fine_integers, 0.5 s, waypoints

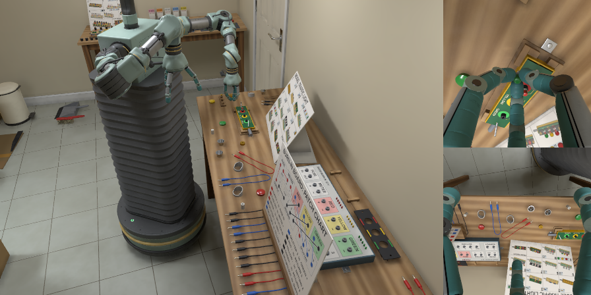R 371 -258 401, 0 0 -100, 0 100 0, 142, tips 0 -82 147, 71 41 147, -71 41 147. L 393 288 93, 0 0 -100, 3 100 0, 5, tips 0 11 147, 9 -5 147, -9 -5 147. Base. Camera 1000 -1351 1016, -31 75 -58, 93 36 -4
37149,-25769,40147,8,-31387,-8,14210,0,-8183,14667,7071,4082,14673,-7070,4080,14674,39318,28753,9255,546,31384,-37,528,0,1135,14690,922,-526,14713,-857,-508,14664,0,0,0

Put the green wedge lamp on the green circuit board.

37119,-25726,40153,6,-31396,-24,14210,0,-8180,14669,7067,4080,14675,-7068,4079,14675,49516,18670,10507,675,31360,-70,0,0,569,14416,131,-86,14267,-169,-95,14268,9,-37,-2
